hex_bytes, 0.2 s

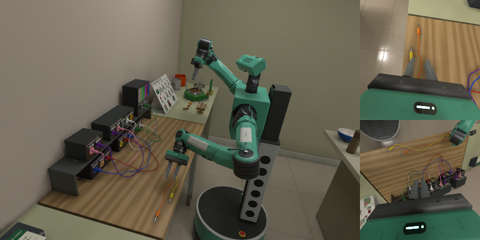R 112 332 1362, -23 93 -29, -25 -35 -90, 5. L 10 704 873, -27 71 -66, -93 -2 36, 28. Base. Camera 785, 3 42 91, 100 -8 0

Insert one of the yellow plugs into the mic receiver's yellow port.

7FB801803800800800EE274074B8BC89980177FBFD800800800
